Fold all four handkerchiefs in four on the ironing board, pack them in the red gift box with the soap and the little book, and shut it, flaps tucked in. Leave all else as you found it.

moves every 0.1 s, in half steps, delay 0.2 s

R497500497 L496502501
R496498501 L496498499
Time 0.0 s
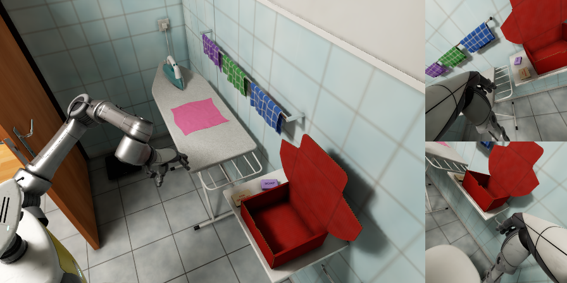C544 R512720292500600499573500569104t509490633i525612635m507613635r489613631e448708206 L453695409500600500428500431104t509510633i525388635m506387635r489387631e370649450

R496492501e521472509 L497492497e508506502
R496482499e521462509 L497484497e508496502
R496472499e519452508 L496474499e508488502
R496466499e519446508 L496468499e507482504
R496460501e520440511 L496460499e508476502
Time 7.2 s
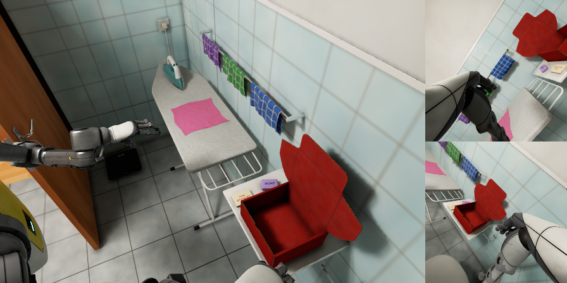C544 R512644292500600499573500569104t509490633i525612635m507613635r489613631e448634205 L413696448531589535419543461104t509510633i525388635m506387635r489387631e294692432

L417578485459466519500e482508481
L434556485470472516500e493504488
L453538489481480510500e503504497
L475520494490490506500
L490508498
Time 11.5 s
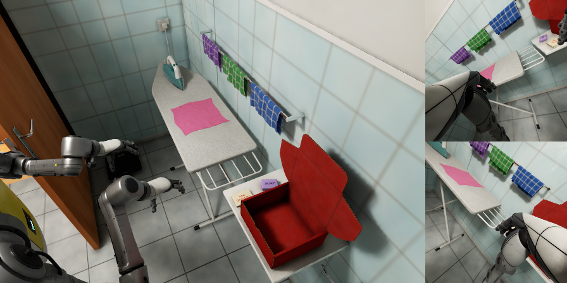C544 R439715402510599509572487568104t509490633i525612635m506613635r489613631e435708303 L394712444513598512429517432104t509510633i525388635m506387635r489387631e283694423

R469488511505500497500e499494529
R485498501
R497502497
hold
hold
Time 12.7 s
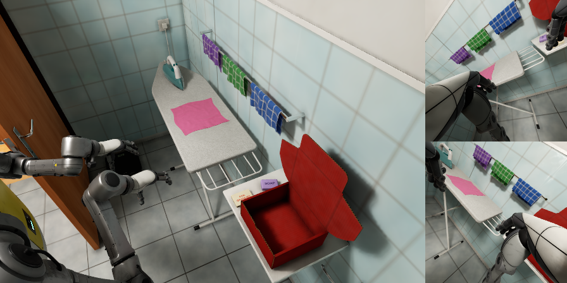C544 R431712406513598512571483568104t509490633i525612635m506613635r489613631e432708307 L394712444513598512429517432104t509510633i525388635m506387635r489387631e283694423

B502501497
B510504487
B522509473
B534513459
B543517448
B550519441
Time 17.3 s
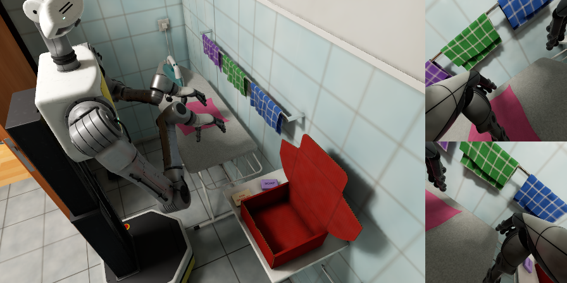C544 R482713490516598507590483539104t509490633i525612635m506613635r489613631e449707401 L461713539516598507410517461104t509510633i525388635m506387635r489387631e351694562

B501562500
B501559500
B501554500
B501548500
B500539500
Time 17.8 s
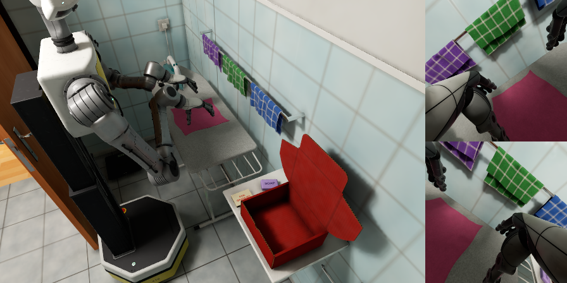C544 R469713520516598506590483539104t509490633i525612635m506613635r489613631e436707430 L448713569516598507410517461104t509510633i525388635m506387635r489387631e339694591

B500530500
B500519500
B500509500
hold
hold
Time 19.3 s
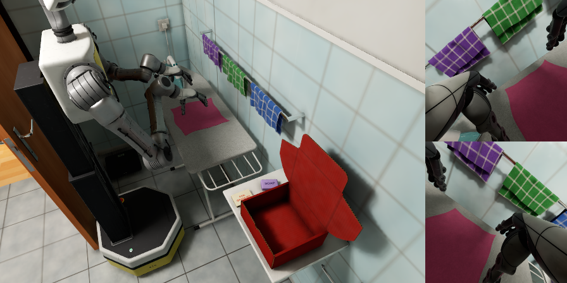C544 R462713535516598507590483539101t509493634i525610635m506611635r489611631e431707443 L441713584516598507410517461101t509507634i525390635m506389635r489389631e333694604

R489520485499500506500t500503500i500496500m500495500r500495500 L488520481499500506500t500497500i500505500m500505500r500505500
R488524483499500506500t501505500i500494500m500494500r500494500 L488522481499500506500t501495500i500506500m500506500r500506500
R487524485499500504500t501507500i500495500m500495500r500495500 L488524481497500505500t501493500i500505500m500505500r500505500
R487524487497500503500t501504500i500495500m500494500r500494500 L488524483t501496500i500505500m500506500r500506500
R487524487497500505500t501505500i500493500m500492500r500492500 L487524485499500504500t501495500i500507500m500508500r500508500
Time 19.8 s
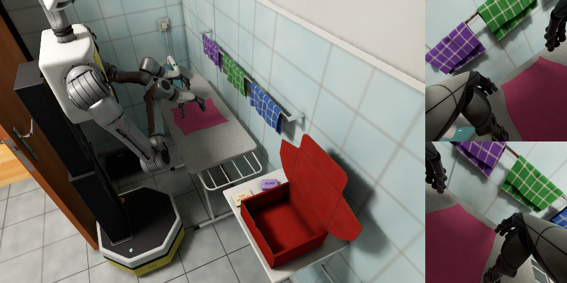C544 R460718532512599506591487539088t510499634i525603636m506604635r489604631e427709439 L439718580512599505409513461088t510501634i525398636m506396635r489396631e331696601

R489524487499500506500t501507500i500491500m500491500 L487524485499500506500t501493500m500509500
R491524488499502506500t502509500i500490500m500490500r500494500 L489522485499502506500t502491500i500507500m500510500r500507500
R493524488499502506500t502510500i500490500m500490500r500492500e497502487 L491522486499502506500t502490500i500508500m500510500r500508500
R492522490499500506500t502510500i500490500m500489500r500490500 L493522488499500506500t502490500i500510500m500511500r500510500
R494522490t501509500i500495500m500495500r500490500 L494522490497500505500t501491500i500510500m500505500r500510500
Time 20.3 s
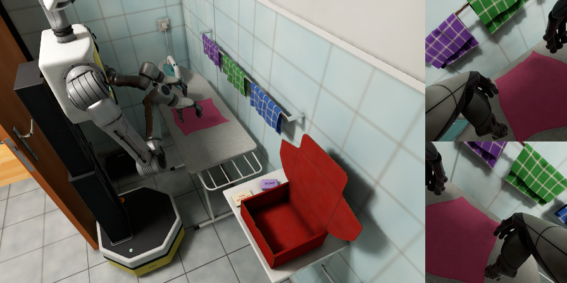C544 R457725529507600503592492539064t512510634i525590636m506591635r489593631e424710436 L436725576508600504408509461065t512490634i525408636m506409635r489407631e329698598

R494520492499500504500t500503500i500496500m500495500r500495500 L494522490497500503500t500497500i500505500m500505500r500505500
R494520492497500503500t500503500r500496500 L494520492499500504500t500498500i500504500r500503500
R494520492497500503500t500506499i500495499r500498500 L494520492499500504500t500495499i500504499e500500500
R496522493499500504500t501516497i500490498m500495499 L496520493t501485497i500509498m500504499
R497520493499500504500t500499500i501500500m500499500 L497520495500500502500t500499500i500499500m501500500
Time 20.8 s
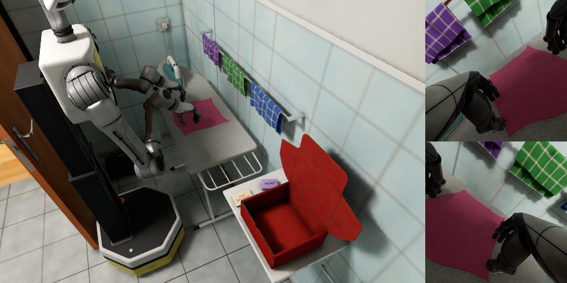C544 R455731527504600501592496539045t514520634i525581636m506581635r489582631e423710433 L434731574503600502408504461046t513481634i525419635m506419635r489418631e329699596

R497518493t499495501i500504501m500501500 L495518495499500504500t499504501i500497501m500499500
R497516495500500502500 L497516495
R497514495500500502500 L499512496500500502500
R499510498500500502500 L499508498
R499506498 L499504498
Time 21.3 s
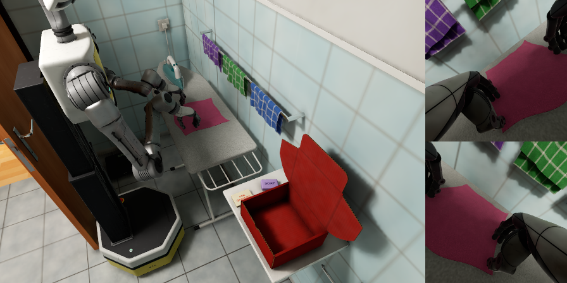C544 R454736526501600500592499539042t514522634i525580635m506580635r489581631e421711432 L433736573501600501408501461043t514478634i525420635m506419635r489418631e328699595

hold
hold
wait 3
R500496500 L501496496
hold
hold
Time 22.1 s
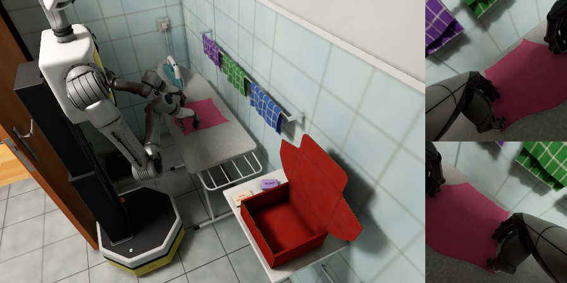C544 R454738526500600500592500539043t514521634i525580636m506580635r489581631e421711432 L433737573500600501408501461043t514479634i525420635m506419635r489418631e328700595

R499498498
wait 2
R499502498 L499502498
R499504498 L499508498
R499506498 L499510498
R499504498 L500510498
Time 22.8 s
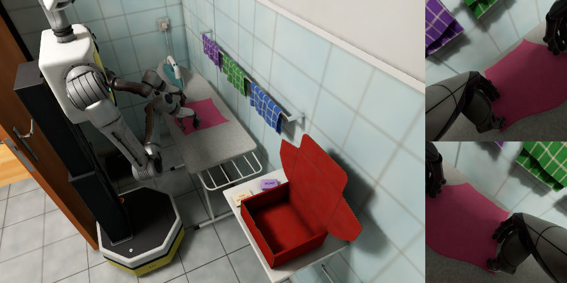C544 R454738527500600500592500539043t514521634i525580636m506580635r489581631e421711432 L433738573500600501408501461043t514479634i525420635m506419635r489418631e328700595

R499504498 L500510498
R500504498 L499512498
L499510498
L499506498
R499500498 L498504500
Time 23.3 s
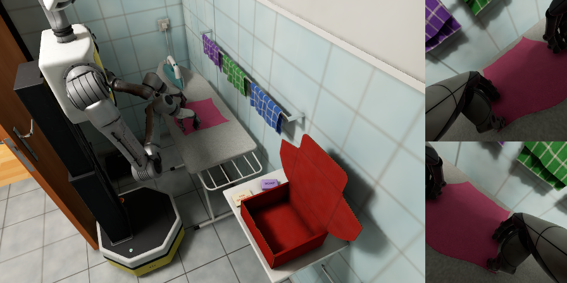C544 R454739527500600500592500539043t514521634i525580635m506580635r489581631e421711431 L434741573500600501408500461043t514479634i525420635m506419635r489418631e328700594

L498504500
hold
R500502498 Li500499500
Lt500501500
L499506498
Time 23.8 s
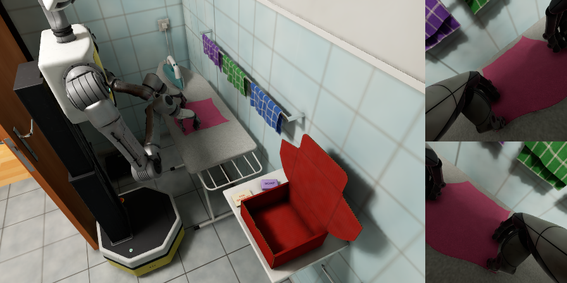C544 R454740526500600500592500539043t514521634i525580636m506580635r489581631e421711431 L434742573500600501408501461043t514479634i525420635m506419635r489418631e328700594

R498500500 L499504498500500500500
Rt500501500i500499500m500499500r500499500 Li501500500r500501500
R500500500t500504500i500498500r500498500 Lt500498500i500501500r500504500
R502500499t500501500i500499500r500499500 L500504500t501487498i500507499m500503499r500506500
R502500499t500501500r500497500 L502504500t502473493i499514497m500507498
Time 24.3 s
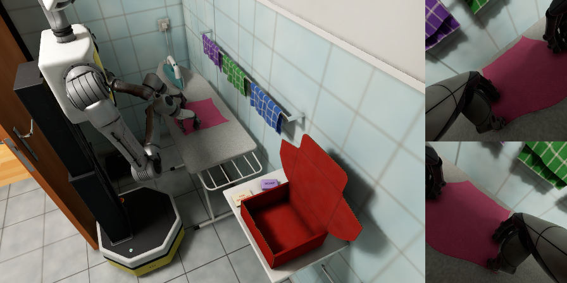C544 R454740527500600500592500539041t514523634i525579635m506580635r489580631e421711431 L434742573500600500408500461043t514479634i525420635m506419635r489420631e328700594

R502502499t500508499i500495500m500498500r500496500 L502504500t504460486i498522494m500512497r500503500
R502500500t500501500i500499500m500499500r500499500 L502502500t503469488i498519495m500511498r500504500
R502498500t500502500i500497500m500497500r500498500 L502500500t500488496i499510498m500508499r500506500
R502498499t500500501i500497500m500495500r500497500 L502502499500500500500t495526510i501490504m500495504r500501500
R502498499t500503500i500496500r500496500 L502504499t495524509i502489504m500495503r499500500
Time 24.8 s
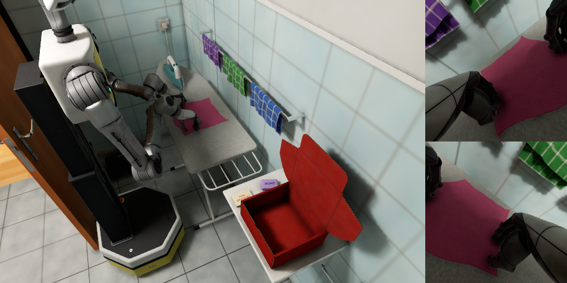C544 R455741527500600500592500539034t515527634i525577636m506578635r489577631e421711432 L434742574500600500408500461000t520446625i523437632m506432632r489427631e328700594

R504500499i500496500m500496500r500497500 L502508499i502487504m500495503r500499500
R504500501t501510498i500494499r500496500 L504508501i502490503m500498502r500502500
R504500501t500499500i500499500m501500500r500499500 Lt498509502i502490503m500498502
R504500501t500501500i500498500m500497500r500497500 L504506501t499507502i502492503r500501500
R504500501t500501500i500499500m500499500r500497500 Lt499503501i501495501m500498501r500503500
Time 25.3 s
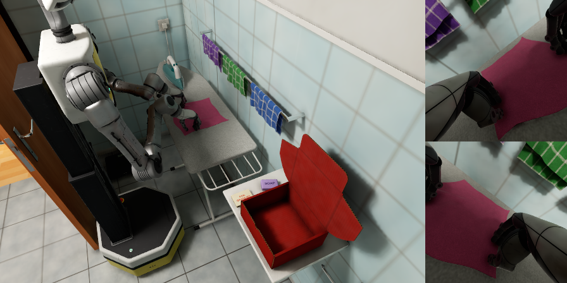C544 R456741527500600500592500539022t516533633i525569635m506572635r489571631e421711432 L435742574500600500408501461014t516463633i524434634m506432634r489429631e329700594

Rt501514497i499492498m500496499r500495500 L502506500t500494499i500501500m500501500r500506500
R502498500t500500501i500498500m500498500r500498500 L502506500t502482494i499508497m500505498r500506500
R502498500t500499501i500498500m500496500r500497500 L503504503t503471488i498514495m500508497
R504498501t500498502i501499501m500496501 Lt503469484i498517493m500509496r500502500
R502498499t500503500i500497500m500496500r500497500 L500502500t501479489m500507498r500502500
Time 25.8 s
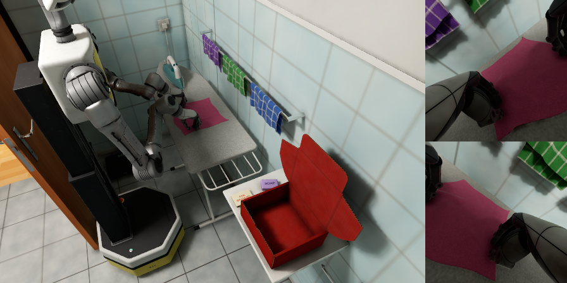C544 R457741528500600500592500539014t516536634i524566635m507569635r489567631e422711432 L437742574500600500408500461000t518453630i524439633m506436633r489435631e330701594

R500498498t500501500i500501500m500499500r500497500 L500502500t501480489i498515494m500505499r500502500
R502500499t501512496i499494498m500497498r500496500 L502504499t501480489i497516493m500504499r500503500
R504500501t500502500i500498500m500498500r500498500 L504504499t502479489i496518493m500504499r500503500
R504500501t500502501i500498501m500496501r500497500 L504504499t502479489m500504499r500503500
R504498501i501499501m500497501r500495500 L504506501t502478488i497519492
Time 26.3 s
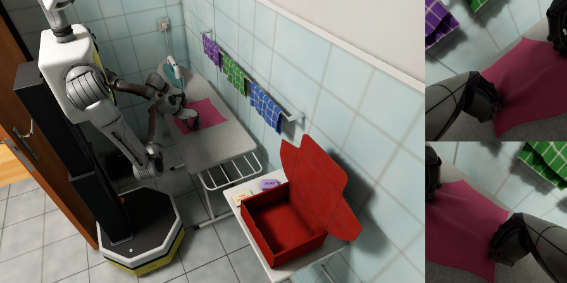C544 R458741528500600500592500539004t517542633i524561634m507564634r489562631e422710433 L437742575500600500408500461000t520446628i525440633m506444631r489439631e331701594

Rt500503500i500496500m500495500r500495500 L503506503t502477487i497520491m500504499r500502500
R502500500t501505500i500495500m500495500r500496500 Lt502477487m499504499r500502500
R500502498i500495500m500495500 Lt502477487i496521491r500502500
R500504498t500505498i500497499m500498499 L498506500t502477486i502523490m500502499
R498504500t502517493i498490496m500495497 Lt502477486
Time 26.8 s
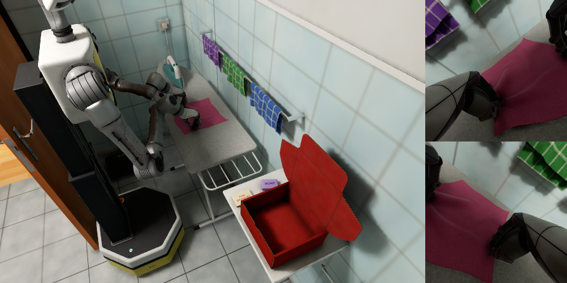C544 R459741528500600500592500539000t517544634i525558636m507557636r489556632e423710433 L438742575501600500408501461000t520445629i519438634m506448631r489442631e332701594

R500504500t504530485i496483492m499491495 Lt502477486i498524489m500502499r500501500
R500502498t505538478i495477488m499488494r500496500 L497504495t502477487
R499502496t505537479 Lt502478487i496523490
Rt505536479 Lt502478487m500502500r500501500
Rt504535479 Lt502478486i494523490
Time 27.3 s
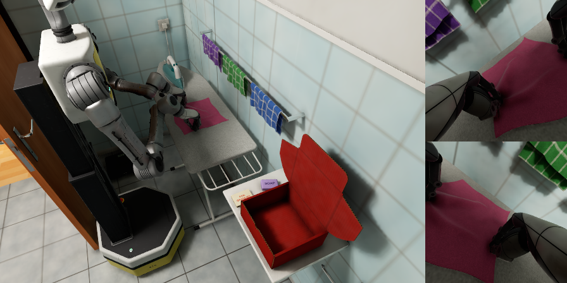C544 R459742529500600500592499539000t518549633i524557635m507551633r489554632e423710433 L438742575501600500408501461000t520443628i527439635m506449630r489444631e331701594

Rt504534479 Lt502477486i496525489r500501500
Rt504534479 Lt502477486m500502499r500501500
Rt504534479 Lt502477486
Rt504534480 Lt502477485
Rt504534480i495476488 Lt502476485
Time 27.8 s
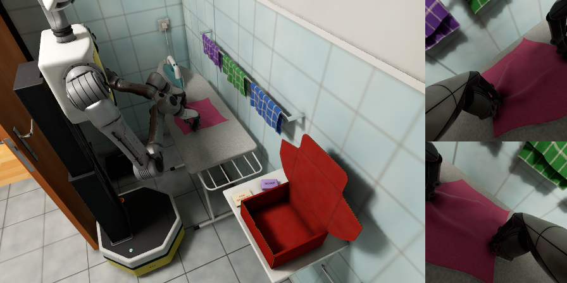C544 R459742528500600501592499539000t519550632i525557636m507551633r489552631e423710433 L438742575501600500408501461000t520443629i524438636m506451630r489445631e332701594

Rt504534480 Lt502476485
Rt503529484i496480490m498494497 Lt502477485
R500500498t504532481i495477488m498493496 Lt502477485
R500498498t503529484i496479490m499494497 L500504502t502477485
R499494498500500498500t501515492i498487494m500502500r499504500 L498502501t502477485
R498490500t499498500i499496498m501509503r500507500 L498500501t502477485i497526488
R496490499501500496500t498487502i500504499m501511503r500512500 L498498500t502477485
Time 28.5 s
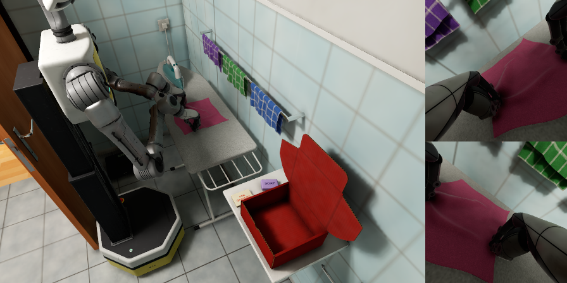C544 R459741528501600501592499539000t519552632i525559636m506549632r489553631e423710433 L438742575501600500408500461000t520443629i524437636m506451630r489445631e332701594

R496490499t498491503i499501500m501509504r500505500 L498496500502500499500t502477486
R494494499501500496500t498490502i500504500m500509503r500505500 Lt502477486
R493496496i500502500r500502500 L497494497t502477486
R491498496502500499500t499494500i500505500m500506500r500505500 L499492498t502477486
R489498495502500499500t500499500i500501500m500501500r500501500 L499492498500500498500t502477486
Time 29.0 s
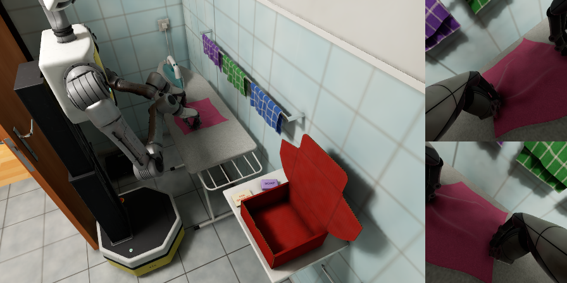C544 R458739528504600501592496539007t517539635i525562635m506562636r489563631e422711433 L438741575501600501408501461000t520443629i524437636m506451630r489445631e331701594

R487498493500500498500t500497500i500503500m500504500r500503500 L499494498t502477486r500501500
R487498493500500498500m500502500 L499494498t502477485
R485498494500500498500t499495500i500505500m500505500r500505500 Lt502477485
R487498495500500498500t500498500i500501500m500501500r500501500 L499496498t502477485
Rt499496500i500504500m500504500r500503500 Lt502477486
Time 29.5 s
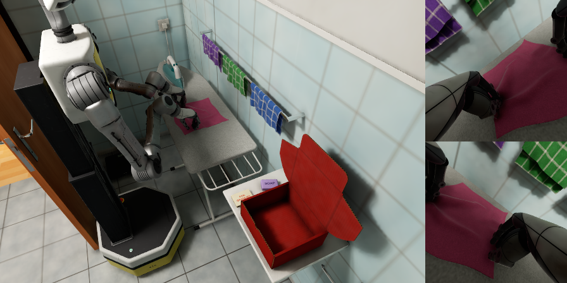C544 R456739528505600502592495539015t516535635i525566635m506566636r489567631e420711431 L438740575502600501408502461000t520443629i524437636m506451630r489446631e331700595

Rt499494500i500506500m500506500r500506500 Lt502477486
Rt499491500i500509500m500509500r500509500 Lt502477486
Rt499491500i500510500m500510500r500510500 Lt502477485i496527488
Lt502477485
Lt502477485m500502499
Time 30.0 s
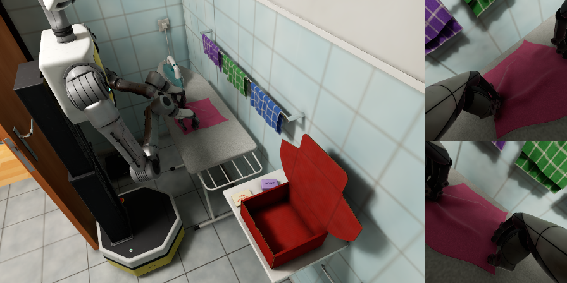C544 R454739527506600502592494539034t514526635i525576635m506576636r489576631e419711431 L438740575502600501408502461000t520442629i524437636m506451630r489446631e331700594

Lt502477485
Rt500501500i500498500m500498500r500498500 Lt502477485
R499498498t500499500i500500501m500500499r500501500 Lt501483491i494521491m500500501
Rt500501500i500499500m500499500r500499500 L499496498t502478487i493524489m500501500
R500496500t500498500i500502500m500502500r500502500 L499494498t501482490i494521491m500500501r500499500
R502492500t500501499i500499499m500499500r500499500 L500494498t499495498i495514495m500496502r500498500
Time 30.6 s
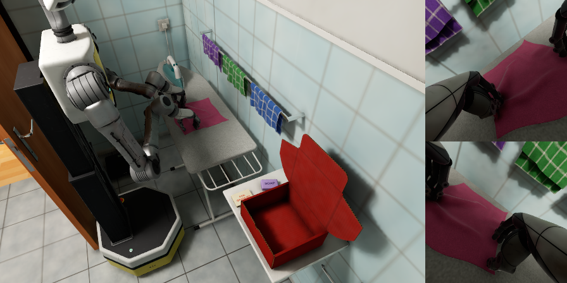C544 R454739527506600502592494539042t514522635i525580636m506580635r489581631e419711431 L438740575502600501408502461000t520443629i528439636m506451631r489446631e331700594

R504490501t500497500i500503500m500503500r500502500 L500492498t497513504i495503499m501490504r500493500
R506492501t500499500i500499500m500499500r500499500 L500490498t496519505i496496500
R509492504500500502500t499496500i500503500m500503500r500503500 L500492500t497515504i498500499m501492502r500495500
R511492505t500500499i500499500m500499500r500501500 L502492500t498511503i499499500m500495502r500497500
R515494508t500497500i500504500m500504500r500504500 L504494501500498500500t499505501i499498500m500495501r500497500
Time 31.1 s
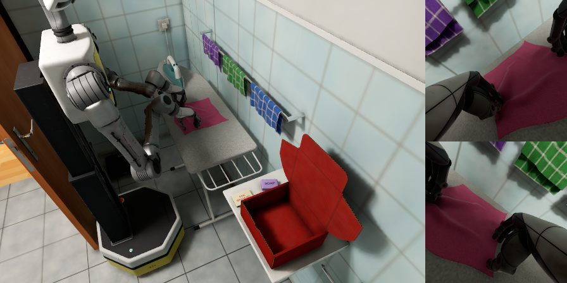C544 R456738528505600502592494539045t514520634i525581635m506581635r489581631e420711432 L438738575502600501408502461000t518455633i526439635m507442634r489440631e332700595

R518496510500498500500t500500501i500501500m500501500r500501500 L507494504t499504500i499497500r500497500
R524496512t499497500i500504500m500504500r500503500 L513496507500498500500i500497500m500497500r500497500
R530498513500498502500t500501500i500499500m500499500r500499500 L518496512500498500500t500502500i500497500m500498500
R531498516t500497500i500503500m500503500r500503500 L522496513500498500500t500503500m500497500r500497500
R533496518500498500500t500499500i500499500m500499500r500500499e529490517 L523496516500498500500i500498500
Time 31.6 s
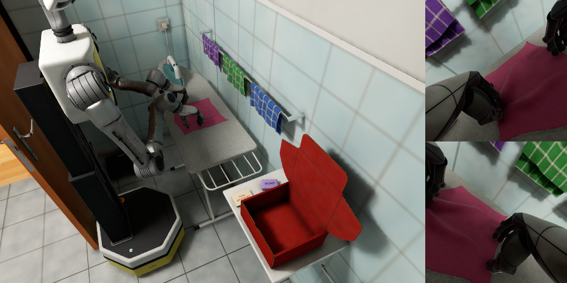C544 R462737531504600501591496540051t513517634i525584635m506585635r489585631e424710436 L441737577502600501408502460012t516463634i525435635m507436636r489435631e334700596

R531496516500498500500t499496500i500504500m500503500r500503500e529488515 L524496514500498500500t500503500i500497500m500497500r500497500
R530498513500498502500t500500499i499500500m500499500r500499500 L522496513
R524498510t500497500i500503500m500504500r500503500 L518496510500498500500t500503500i500497500m500497500r500497500
R519498508502498500500t500497500i500503500m500504500r500504500 L512498509t499506500i500495500m500494500r500494500
R515500506 L511500507500498498500t499508500i500492500m500492500r500492500
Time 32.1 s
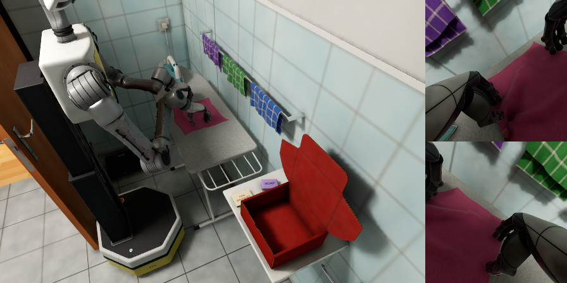C544 R469737536502600501591498542054t513515634i524586635m506586635r489586631e430707440 L447737581501600501409501459019t516467634i525432635m507432636r489431631e340700597

R511502505500498500500 L509502504t498510500i500490500m500490500r500490500
R510506502 L508504502t498510500i500489500m500490500r500490500
R508508502500498500500 L506506501500498500500t498511500i500489500m500489500r500489500
R506508501 L504508501t498510500i500491500m500491500r500490500
R504508501 L502508500i500494500r500494500
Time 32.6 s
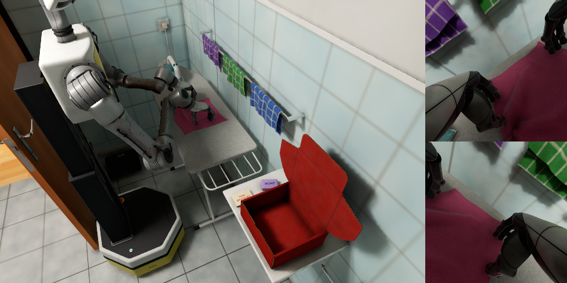C544 R473738538502600501590498543061t512512634i525589635m507590635r489591631e432707441 L450738583502600500410502457046t514480634i525418635m507418636r489418631e342700597

R502506499 L500506500
L499504498
R499500498 L499502498502498499500
hold
L499498498500500500500
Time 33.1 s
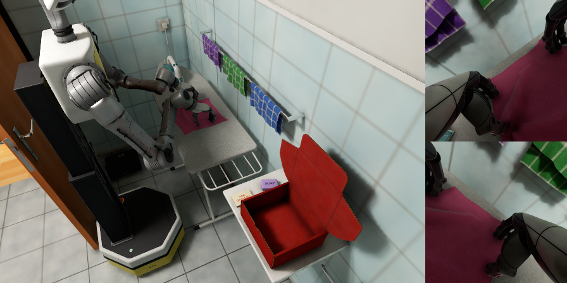C544 R474740538502600501590498544061t512512634i525589635m507590635r489591631e432707441 L450740584502600501410502456061t512488634i525410635m507411636r489410631e342701596

hold
hold
hold
R499502498 L500502498
R499506498 L500508498
R499506498 L499510498
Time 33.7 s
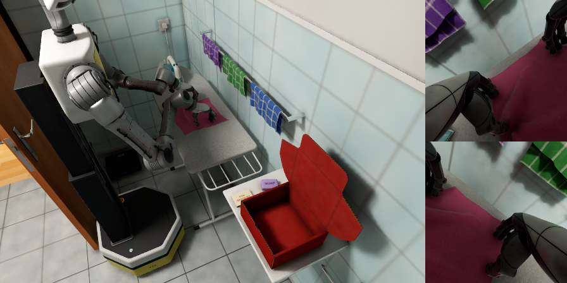C544 R474740538502600501590498544061t512512634i525589635m507590635r489591631e432707441 L450740584502600501410502456061t512488634i525410635m507411636r489410631e342701596

R500504498 L499512498
R499504498 L499512498
R499506498 L499514498
Lt500499500m500499500
R500504498 L499510498
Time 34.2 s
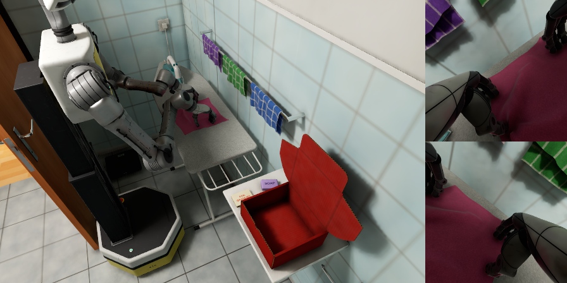C544 R474741538502600501590498544061t512512634i525589635m507590635r489591631e431707441 L450742584502600501410502456062t512488634i525410635m507411636r489410631e342701595

L499508498
R500506498 Lt500499500
hold
L497506497t500498500m500498500
R500504498
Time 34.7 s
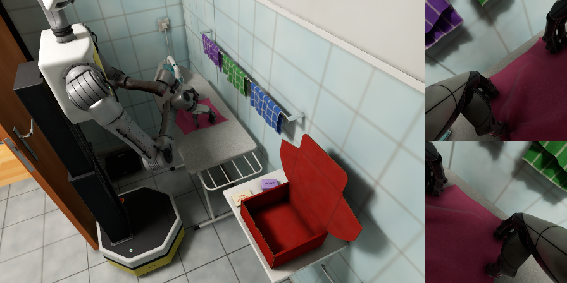C544 R474742538501600501590498544061t512512634i525589635m506590635r489591631e432707441 L451742584501600501410502456062t512489634i525410635m507411635r489410631e342701595

hold
L499508498
R499506498t500501500
L499506498
Rt500502500 Lt500498500
Rt500504500i500498500m500499500r500496500 Li500501500m499500500r500503500
R500504498t501510500i500495500m500497500r500493500 Lt501491500i500505500m500502500r500506500
Rt501520498i500490499m500494499 Lt501480498i499511499m500506499r500505500
R500506498t502531495i499485498m500491499 Lt503468494i499517498m500509499r500503500
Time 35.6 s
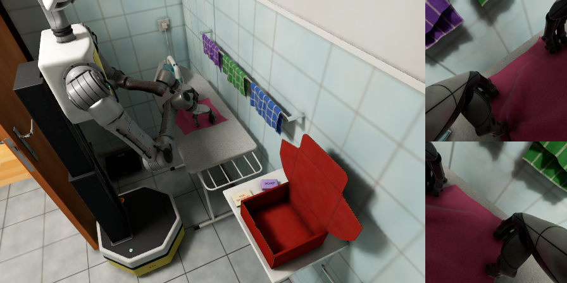C544 R474742538501600501590498544061t512512634i525588635m506589635r489588631e432707442 L450742584501600501410502456061t512488634i525411635m506410635r489412631e342701595

R500506498t503534492i499483497m500489498r500496500 Lt504461490i499519496m500512498r500503500
Rt501519495i499489498m500491499r500493500 L500506500t501476494i499513498m500510499r500506500
Rt498503500i500497500m500495500r500495500 Lt498494499i500504500m500507500r500505500
Rt496489504i501503501m500498501r500497500 L495504497t496511505i501496502m500503501r500504500
Rt496479505i501510502m500503501r500503500 Lt495525507i501487503m500498502r500499500
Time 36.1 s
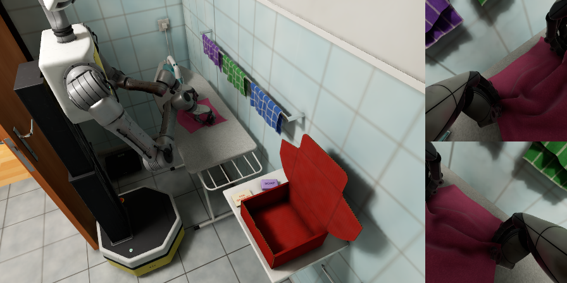C544 R474742538502600501590498544011t518545628i524569633m506577633r489578631e431707441 L451742584502600501410502456007t519451627i523434633m506422633r489420631e341701595

Rt497482504m500501501r500501500 L497504497500500500500i501489503m500499502r499500500
Rt497486503i501508502m500502502r500501500 Lt497515503i501490502r500499500
R499504498500500500500t498488502m500500501r500499500 Li501495501m500502501r500502500
R499506498t498488502i500502501 Lt498513502i501494501m500500501r501500500
R497508497i500499500m500499500r500498500 Li500497501m500501501r500502500
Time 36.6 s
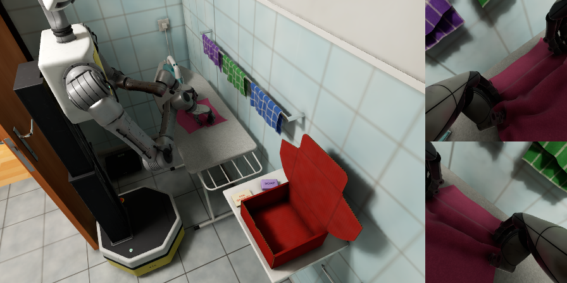C544 R474742538502600501590498544033t515529633i525579635m507578635r489579631e431707441 L451742584503600501410503456031t515469633i525423635m506422635r488421631e341701595

Rt498489502i500498500m500498500 Lt498513501i500497500r500501500
Rt498490502m500499500r500499500 Lt498510501i500500499m500501500
R497508497500500498500t499496501r500497500 Lt500501500i500503499m500502499r500503500
Rt500507499i499494499m500497499r500494500 L495508497500500500500t500492499i500507499m500503499r500507500
Rt501518495i499488497m500494498 Lt502479495i499514497m500507498
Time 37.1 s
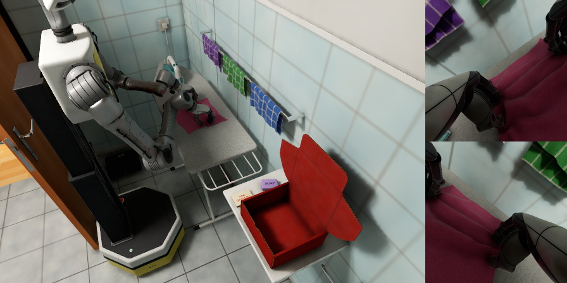C544 R474742538502600501590497544033t515528634i525578636m507577635r489577631e431707441 L451742584503600501410503456036t514475634i525422635m506423636r489423631e342701595

Rt502526491i499484495m500491497 Lt503467489i498519495m500510497
R500506498t502521493i499489497r500497500 Lt503469488i498517495m500510497r500502500
Rt499505499i500497500m500496500r500497500 Lt500489496i499507498m500506499r500503500
Rt498496503i500501502m500499502r500496500 Lt498498500i500504500m500502501r500504500
Rt498494504i500502502r500497500 Lt498502502i500502501m500499502r500505500
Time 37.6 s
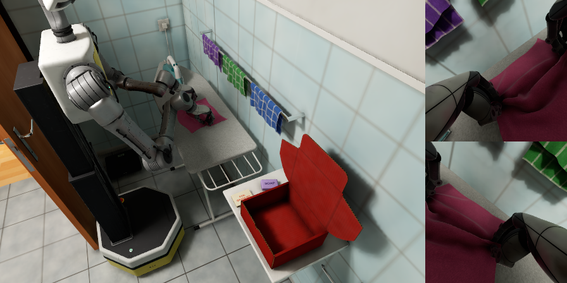C544 R474743538503600501590497544002t519548628i524563632m507569632r489570631e431707441 L451742584503600501410503456000t519452628i524437632m506434632r489430631e341701595

Rt498492503i500503501r500496500 Lt498506503i500500501r500504500
Rt498494502i501503501m500499501r500496500 Lt498507503r500504500
Lt498506502m500499501
Rt499495502 Lt499505502i501498501
Rt499494502i500502501 Lt499505502
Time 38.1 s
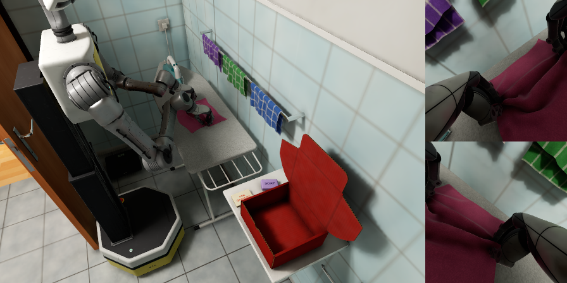C544 R474742538503600501590496543008t517542632i524565634m507568634r489564631e431707441 L450742584503600501410503456005t518457632i524437634m506435633r489437631e341701595

Lt499505502i501497501m500498501
Lt498508502i500495501m500496501r500496500
R499502498t499494502 Lt498510502i500494501r500494500
R499500498t498491502i500504501m500502501r500504500 L499504498502500500500t498512502i500493501m500495501r500492500
R500496498t498491502r500506500 Lt498509502i501497501m500498501r500497500
R501494496500498500500t498488501i500506500m500506500r500510500 Lt498509502i501499501m500499501
